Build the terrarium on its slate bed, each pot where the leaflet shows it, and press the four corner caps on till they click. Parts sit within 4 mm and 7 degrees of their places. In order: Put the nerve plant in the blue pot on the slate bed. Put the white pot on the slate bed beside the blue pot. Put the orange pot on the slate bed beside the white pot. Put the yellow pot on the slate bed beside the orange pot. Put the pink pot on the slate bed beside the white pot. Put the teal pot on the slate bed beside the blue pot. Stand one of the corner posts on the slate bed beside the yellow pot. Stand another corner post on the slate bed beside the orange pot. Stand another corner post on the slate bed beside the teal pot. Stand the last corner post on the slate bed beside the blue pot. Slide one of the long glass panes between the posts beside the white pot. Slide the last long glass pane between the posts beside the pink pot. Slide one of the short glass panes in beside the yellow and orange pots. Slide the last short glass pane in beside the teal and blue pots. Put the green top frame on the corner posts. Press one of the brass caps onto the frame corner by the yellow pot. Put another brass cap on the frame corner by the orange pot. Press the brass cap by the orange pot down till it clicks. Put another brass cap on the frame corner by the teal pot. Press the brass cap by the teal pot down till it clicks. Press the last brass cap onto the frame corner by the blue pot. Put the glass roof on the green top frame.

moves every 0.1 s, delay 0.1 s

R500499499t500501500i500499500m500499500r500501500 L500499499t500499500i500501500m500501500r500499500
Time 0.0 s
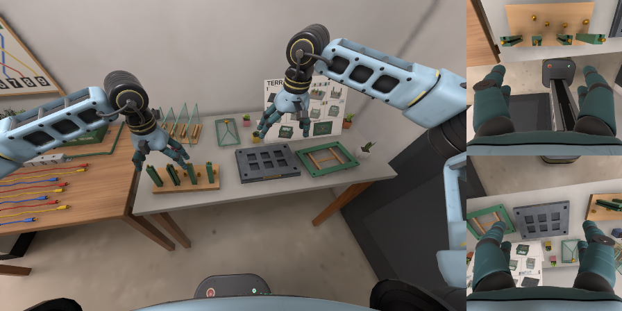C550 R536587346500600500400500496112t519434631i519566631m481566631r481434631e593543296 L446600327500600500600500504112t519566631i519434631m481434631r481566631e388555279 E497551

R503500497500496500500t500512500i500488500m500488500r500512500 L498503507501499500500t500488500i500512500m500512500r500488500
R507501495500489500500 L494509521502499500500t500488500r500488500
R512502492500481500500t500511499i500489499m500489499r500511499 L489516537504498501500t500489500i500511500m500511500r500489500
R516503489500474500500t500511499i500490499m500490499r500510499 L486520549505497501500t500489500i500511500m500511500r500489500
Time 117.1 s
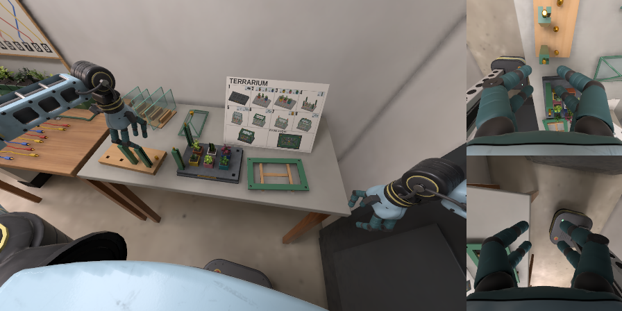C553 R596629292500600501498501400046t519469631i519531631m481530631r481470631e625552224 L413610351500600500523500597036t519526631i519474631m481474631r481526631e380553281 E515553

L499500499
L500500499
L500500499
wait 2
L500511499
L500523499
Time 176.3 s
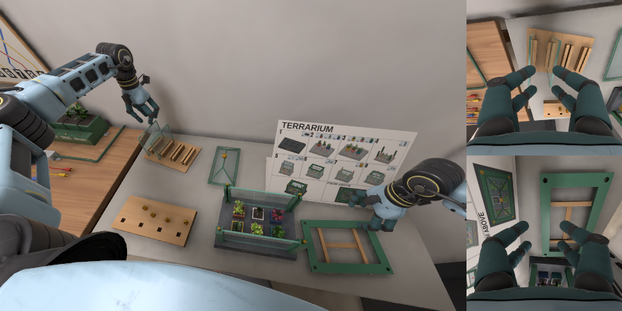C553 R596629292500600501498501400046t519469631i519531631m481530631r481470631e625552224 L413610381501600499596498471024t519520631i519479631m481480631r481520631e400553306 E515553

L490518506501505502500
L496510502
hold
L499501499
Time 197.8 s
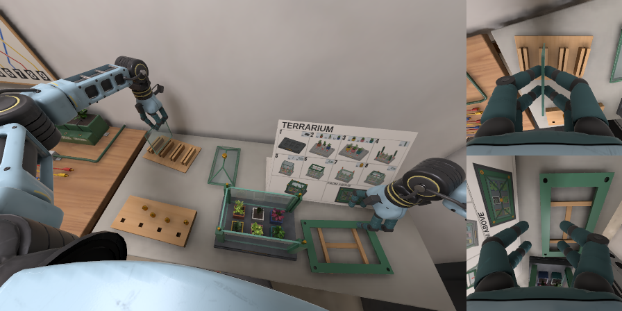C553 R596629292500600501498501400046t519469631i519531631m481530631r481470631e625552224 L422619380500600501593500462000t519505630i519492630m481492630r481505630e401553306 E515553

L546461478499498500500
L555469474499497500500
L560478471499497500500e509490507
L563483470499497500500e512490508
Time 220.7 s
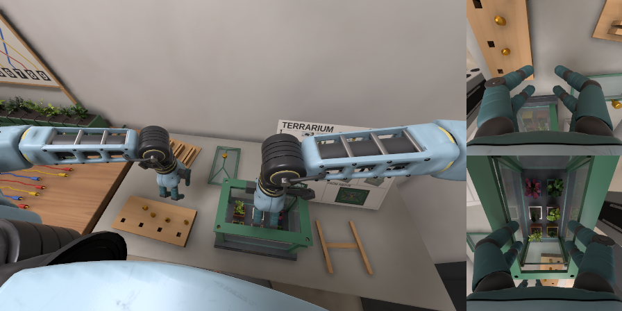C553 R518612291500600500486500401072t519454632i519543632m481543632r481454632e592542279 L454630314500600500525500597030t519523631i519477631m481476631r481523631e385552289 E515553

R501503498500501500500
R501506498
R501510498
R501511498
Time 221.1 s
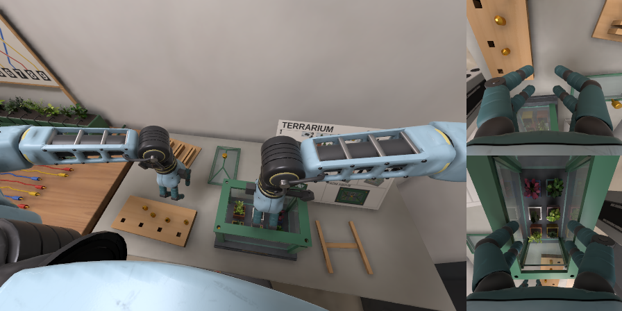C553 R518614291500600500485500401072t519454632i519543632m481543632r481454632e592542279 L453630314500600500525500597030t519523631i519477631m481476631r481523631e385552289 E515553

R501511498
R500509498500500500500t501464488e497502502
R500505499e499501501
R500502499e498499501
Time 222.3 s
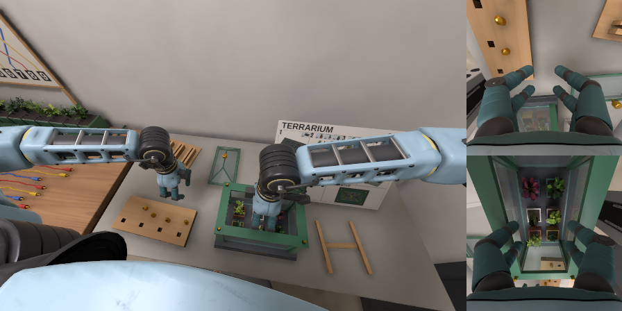C553 R518619291500600499485499401071t519455631i519542631m481542631r481455631e592544280 L453630314500600500525500597030t519523631i519477631m481476631r481523631e385552289 E515553

Rt500505500m500496500r500506500
Rt500505500i500497500r500505500
Rt500510499i500485498m500485498r500515499
Rt500502500i500499500m500499500r500502500
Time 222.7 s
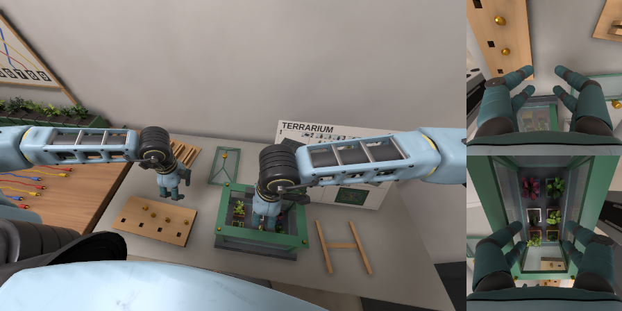C553 R518619291500600500485500401061t519461631i519538631m481538631r481461631e591544280 L454630314500600500525500597030t519523631i519477631m481476631r481523631e385552289 E515553

R501495499
R501484499
R503471499
R508462500
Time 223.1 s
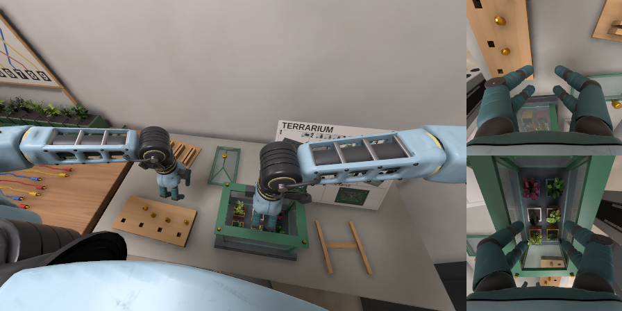C553 R518616291500600500485500401059t519462631i519537631m481537631r481463631e592544280 L453630314500600500525500597030t519523631i519477631m481476631r481523631e385552289 E515553

R518460503
R533463508
R546467511
R554472514
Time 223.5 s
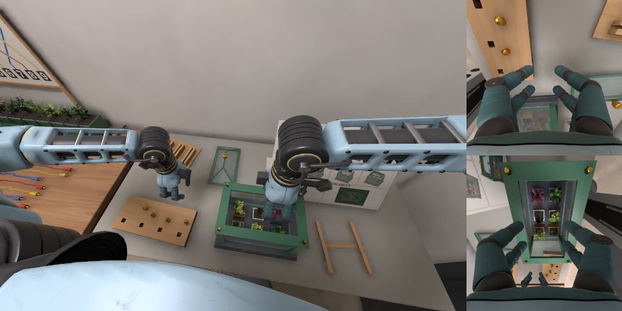C553 R524604292500600500485500401060t519462631i519538631m481538631r481462631e598538275 L454630314500600500525500597030t519523631i519477631m481476631r481523631e385552289 E515553

R557476514
R558478515
R559479515
R559479515
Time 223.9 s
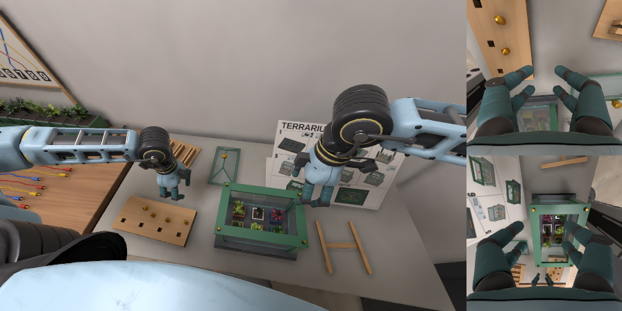C553 R545594298499600500485500401060t519462631i519538631m481538631r481462631e610537262 L453630314500600500525500597030t519523631i519477631m481476631r481523631e385552289 E515553

R559480514
R559479515
R559479515
R558479515e508498479
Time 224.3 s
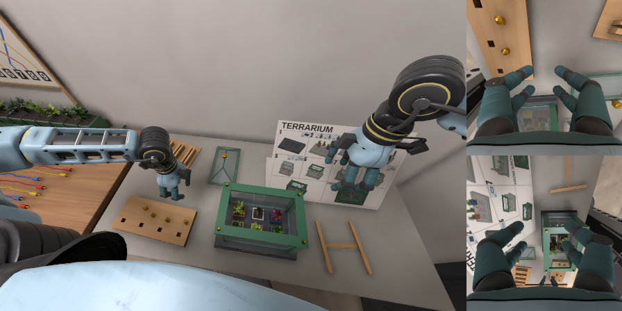C553 R565587304499600500485500401060t519462631i519538631m481538631r481462631e618538250 L453630314500600500525500597030t519523631i519477631m481476631r481523631e384552289 E515553

R554481513
R546484511
R534488508
R519493504
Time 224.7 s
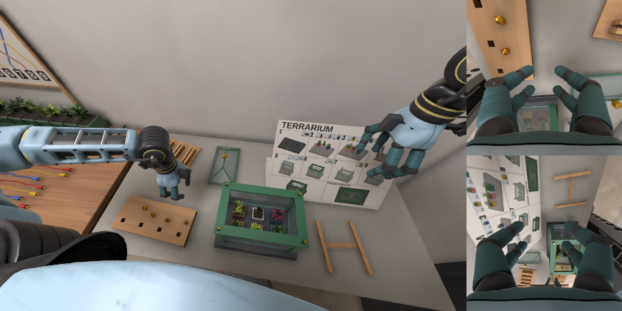C553 R583580308499600500485499401060t519462631i519538631m481538631r481462631e620538243 L453630314500600500525500597030t519523631i519477631m481476631r481523631e384552289 E515553

hold
hold
hold
hold
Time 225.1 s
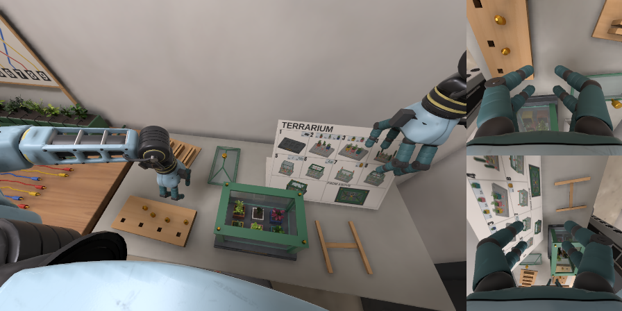C553 R586579309500600500485500401060t519462631i519538631m481538631r481462631e620538242 L453630314500600500525500597030t519523631i519477631m481476631r481523631e384552289 E515553

R500500499 B493498500
B480493500
B466488500
B455485500
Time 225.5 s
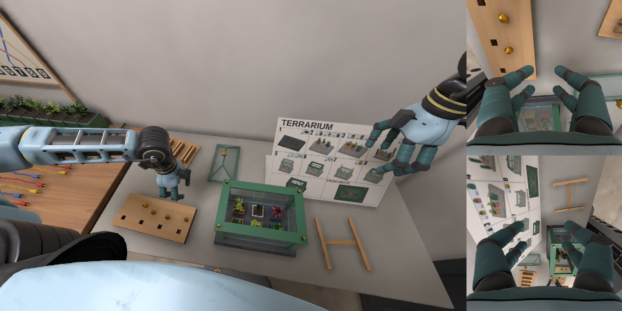C553 R586579308500600499485499401060t519462631i519538631m481538631r481462631e621538241 L453630313500600499525501597030t519523631i519477631m481476631r481523631e384552288 E515553

B450484499
B452484499
B461487500
B474492500
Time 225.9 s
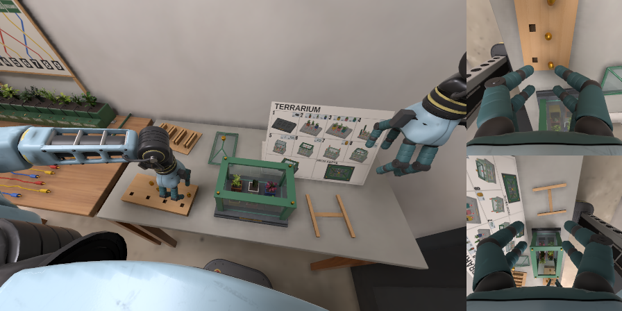C552 R586579310500600500485500401060t519462631i519538631m481538631r481462631e620538246 L453629315500600501525499597030t519523631i519477631m481476631r481523631e384552293 E515553

hold
hold
hold
hold
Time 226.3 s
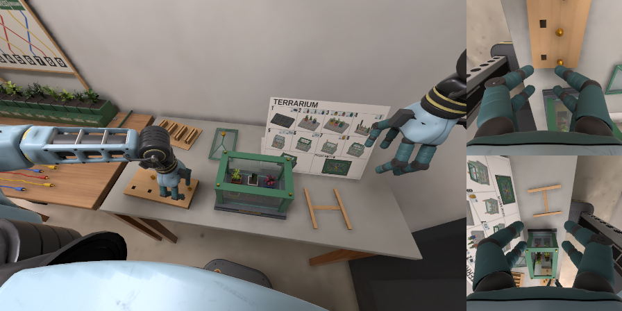C553 R586579310500600500485500401060t519462631i519538631m481538631r481462631e620538243 L453630314500600500525500597030t519523631i519477631m481476631r481523631e385552289 E515553

hold
hold
hold
hold
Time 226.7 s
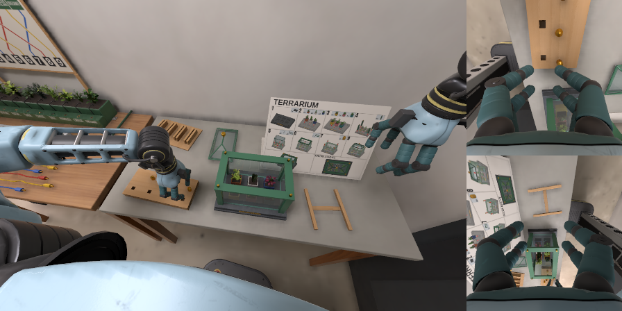C553 R586579309500600500485500401060t519462631i519538631m481538631r481462631e620538243 L453629314500600500525500597030t519523631i519477631m481476631r481523631e384552289 E515553

hold
hold
hold
L491499507
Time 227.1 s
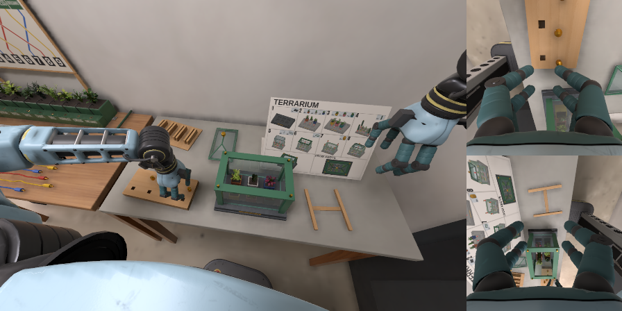C553 R586579309500600500485500401060t519462631i519538631m481538631r481462631e620538242 L453630314500600500525500597030t519523631i519477631m481476631r481523631e384552289 E515553

L482500516
L475507525
L474514525
L480519518
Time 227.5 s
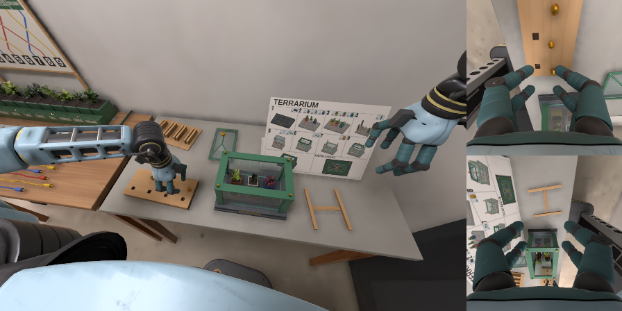C553 R586579309500600500485500401060t519462631i519538631m481538631r481462631e620538242 L448631320501600500525500597030t519523631i519477631m481476631r481523631e383553286 E515553

L489518509
L496513502
hold
L500502499
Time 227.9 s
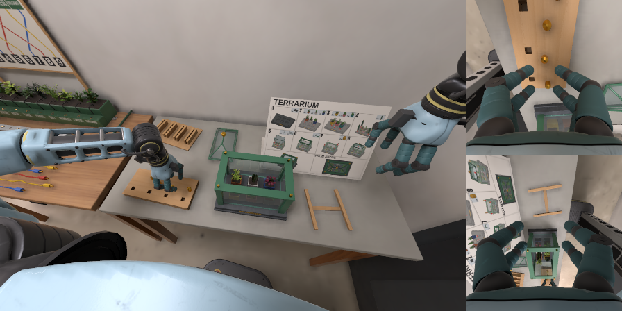C553 R586579309500600500485500401060t519462631i519538631m481538631r481462631e621538242 L444636324500600500525500597030t519523631i519477631m481476631r481523631e383554286 E515553

L500501499
hold
hold
L500500499
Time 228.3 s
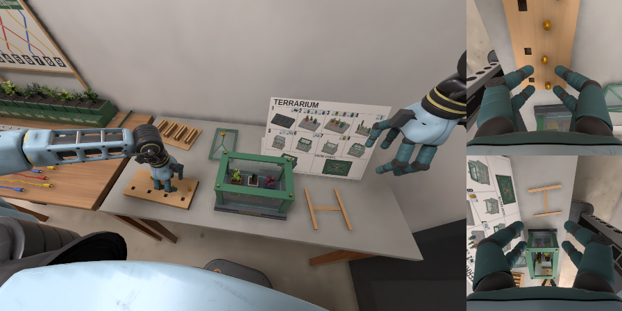C553 R586579309500600500485500401060t519462631i519538631m481538631r481462631e620538242 L444637324500600500525500597030t519523631i519477631m481476631r481523631e383554286 E515553

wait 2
L500508499
L501517499
L501524499500499500500
L500525499
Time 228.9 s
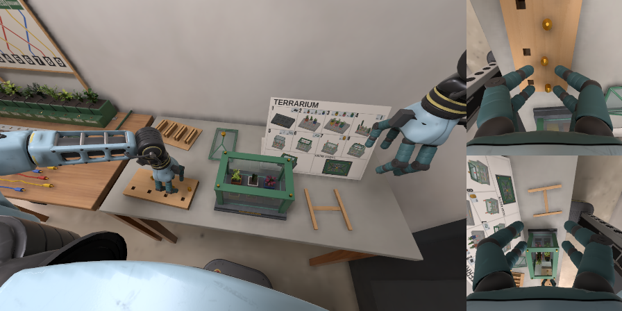C553 R586579309500600500485500401060t519462631i519538631m481538631r481462631e620538242 L444641324500600500525500597030t519523631i519477631m481476631r481523631e384554287 E515553

L500520499
L500514499
L500507499
hold
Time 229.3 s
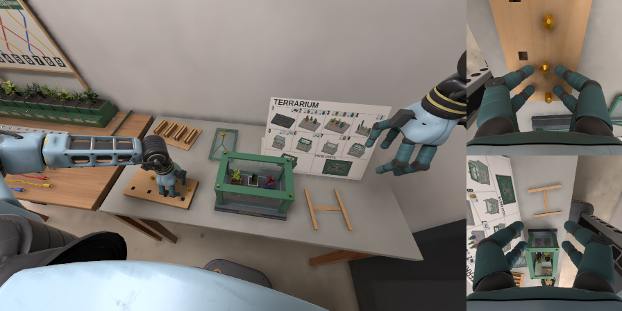C553 R586579309500600500485500401060t519462631i519538631m481538631r481462631e620538242 L444648324500600500524500597030t519523631i519477631m481476631r481523631e386556290 E515553

hold
L500500499
hold
Lt500494500i500506500m500507500r500495500
Lt500488500i500512500m500512500r500489500
Lt500494500i500506500m500507500r500494501
Lt500492497i500513495m500514495r500487496
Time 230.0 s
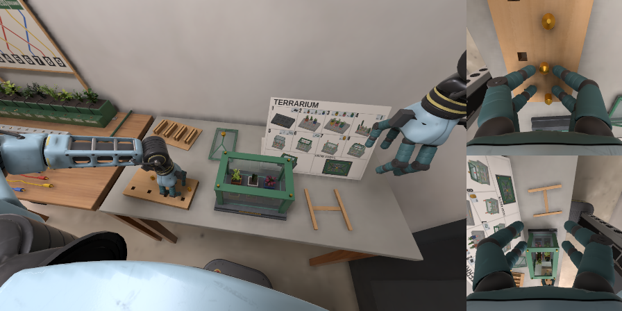C553 R586579309500600500485500401060t519462631i519538631m481538631r481462631e620538242 L444648324500600500524500597019t519517631i519482631m481482632r481519631e386556290 E515553

Lt500497500i500504500m500504500r500496500
Lt500492497i500511496m500511496r500490496
Lt500484493i500523489m500519490r500481490
Lt500479489i500531481m500526483r500474484
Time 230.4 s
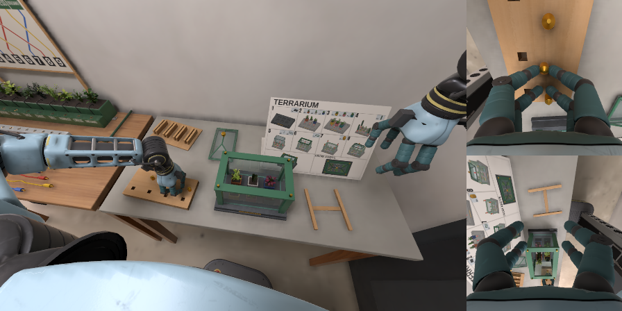C553 R586579309500600500485500401060t519462631i519538631m481538631r481462631e620538242 L444648324500600500524500597010t519513631i519486631m481492630r481509630e386556290 E515553

Lt500482491i500528484m500520487r500480488
L500498499t500483492i500527485m500518489r500482489
L500494499t500484492i500526486m500517490r500483490
L501481499t500484493i500525487r500483491
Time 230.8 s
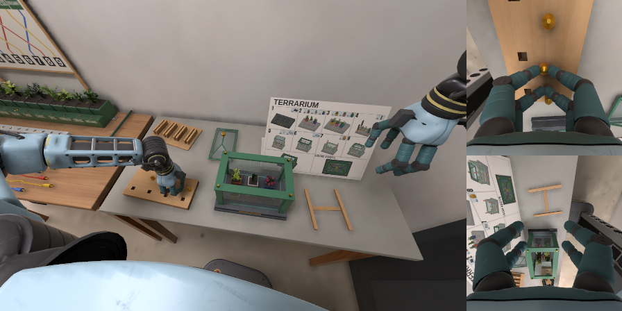C553 R586579309500600500485500401060t519462631i519538631m481538631r481462631e620538242 L444648324500600500524500597008t519511630i519487630m481495628r481506628e386556290 E515553

L503466498t500485493m500516491
L511451496
L520444492i500524487r500484491e499487501
L532443489i500524488
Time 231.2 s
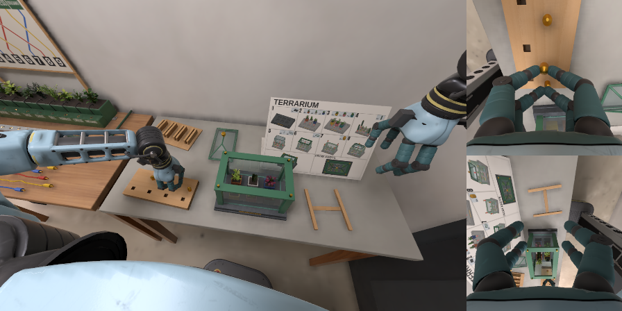C553 R586579309500600500485500401060t519462631i519538631m481538631r481462631e621538242 L446636323500600501524499597008t519511630i519487630m481495628r481506628e384554288 E515553

L542448486m500515491
L550456484t500486494r500485492
L556462482e534481540
L559466481
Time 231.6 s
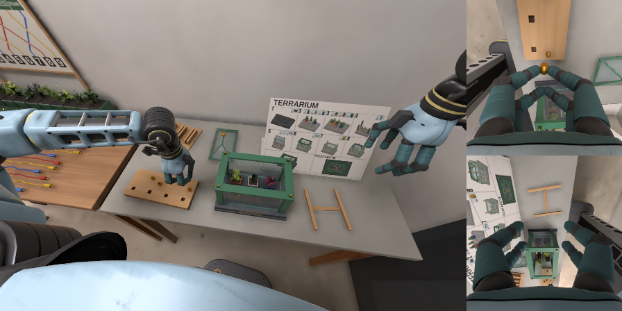C553 R586580309500600500485500401060t519462631i519538631m481538631r481462631e620538242 L461619319500600501524499597008t519511630i519487631m481495628r481506628e388550294 E515553

L561469480
L562474479
L560481479i500523488m500515492r500486492
L546496483e547491524
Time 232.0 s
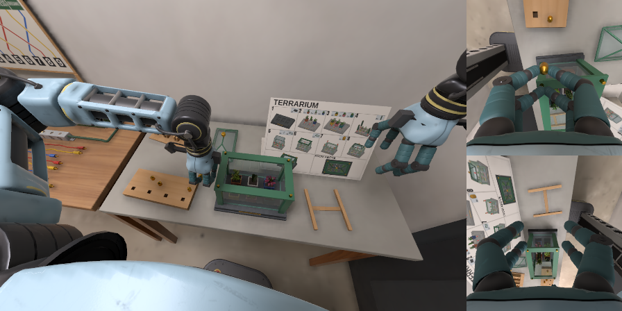C553 R586579309500600500485500401060t519462631i519538631m481538631r481462631e620538242 L479609313499600501524499597008t519512630i519487631m481495628r481506628e404543308 E515553

L529509489
L513512495
L504508497
hold
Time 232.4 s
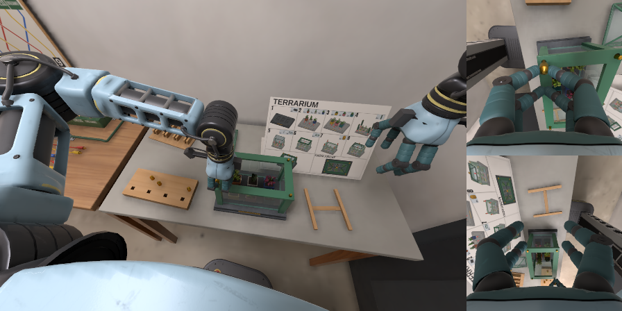C553 R586579309500600500485500401060t519462631i519538631m481538631r481462631e620538242 L491610309499600500524500597008t519512630i519487630m481495628r481506628e416540314 E515553

Lt500487494i500522489m500514492
L500501499r500486493
hold
Lt500486494
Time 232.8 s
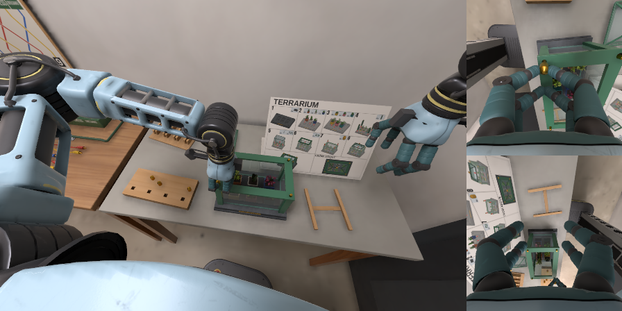C553 R586579309500600500485500401060t519462631i519538631m481538631r481462631e620538242 L492611309500600500524500597008t519512630i519487631m481495628r481506628e417541315 E515553

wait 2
L499502500
L499505500
L499507500
L499507499
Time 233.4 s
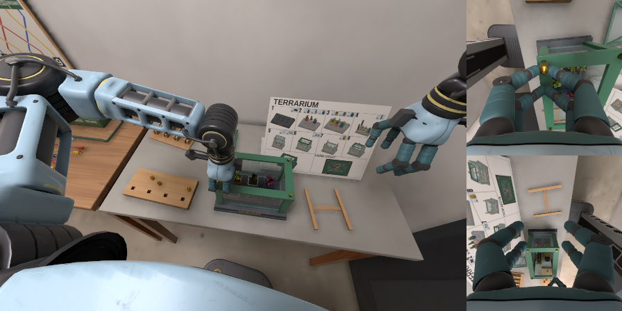C553 R586579309500600500485500401060t519462631i519538631m481538631r481462631e620538242 L492611309500600500524500597008t519512630i519487631m481495628r481506628e417541315 E515553

L499508499
L499509499
L499510499
L499510499
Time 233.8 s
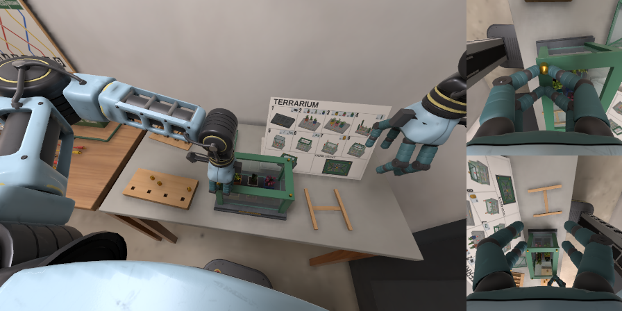C553 R586579309500600500485500401060t519462631i519538631m481538631r481462631e620538242 L492614309500600500524500597008t519512630i519487630m481495628r481506628e417543315 E515553

hold
hold
L499502500t500485493i500524488m500516491r500484491
L499497499
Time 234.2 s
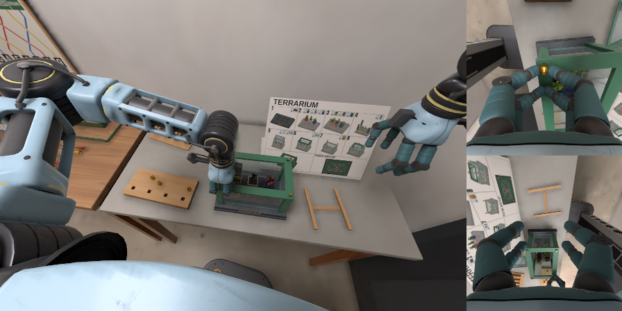C553 R586579310500600500485500401060t519462631i519538631m481538631r481462631e620538243 L492615310499600501524500597008t519511630i519487630m481495628r481506628e418543316 E515553

L499495499t500484493i500525487m500517490r500483490
L499495499
hold
L499496498
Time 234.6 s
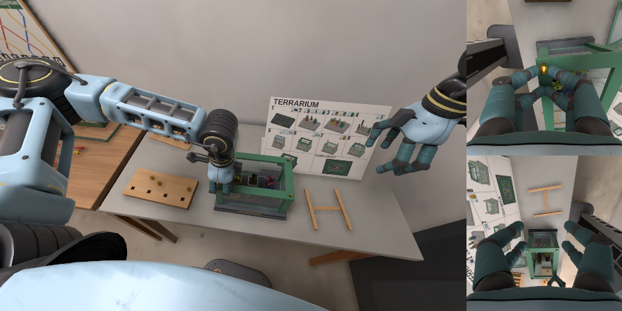C553 R586579309500600500485500401060t519462631i519538631m481538631r481462631e620538242 L492614309500600500524500597008t519511630i519487630m481495628r481506628e417543315 E515553

Lt500485493i500524488m500516491r500484491
hold
L499498499t500486494m500515492r500485492
hold
